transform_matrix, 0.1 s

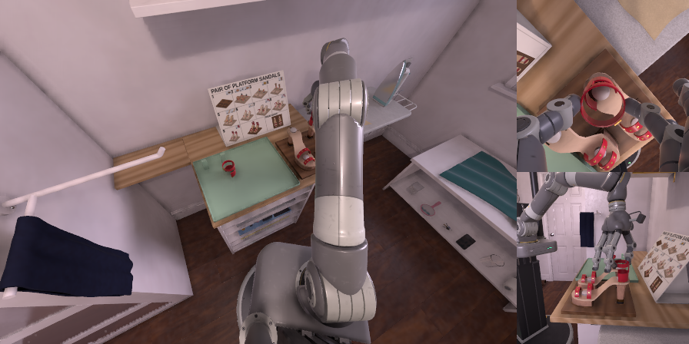R 802 -7 188, 15 -5 -99, -18 -98 2, 51, tips 0 -39 175, 30 95 176, 0 36 177, -30 95 176. Camera 11 168 757, 56 9 -82, 15 -99 0
matrix: 0.971 -0.184 0.154 0.802 -0.179 -0.983 -0.047 -0.007 0.160 0.018 -0.987 0.188; gripper: 0.051; thumb: 0.000 -0.039 0.175; index: 0.030 0.095 0.176; middle: 0.000 0.036 0.177; ring: -0.030 0.095 0.176

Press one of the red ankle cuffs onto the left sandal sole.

matrix: 0.971 -0.184 0.153 0.801 -0.179 -0.983 -0.046 -0.007 0.159 0.018 -0.987 0.183; gripper: 0.036; thumb: 0.000 -0.006 0.164; index: 0.030 0.096 0.176; middle: 0.000 -0.012 0.157; ring: -0.030 0.094 0.176
